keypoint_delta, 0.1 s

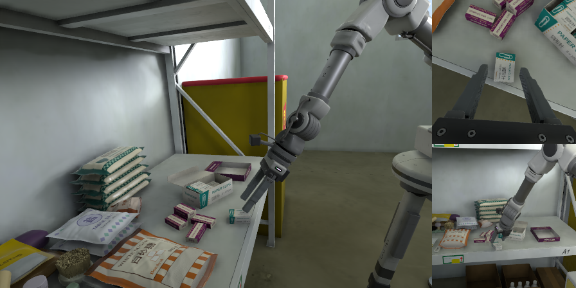R 61 313 573, -59 81 2, 3 0 100, 52. Camera 876, -2 26 97, 100 6 0

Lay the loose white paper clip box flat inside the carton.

R487526502502501505501501496
